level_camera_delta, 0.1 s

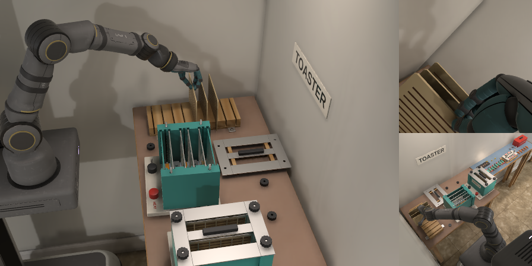R -20 865 1235, 19 98 3, 97 -19 16, 0, tips 13 35 104, 18 44 105, 4 44 105. Base. Camera 1009, 0 65 76, 100 0 0

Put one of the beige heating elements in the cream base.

R499454498t507541469i497473481m501483490 B500500500
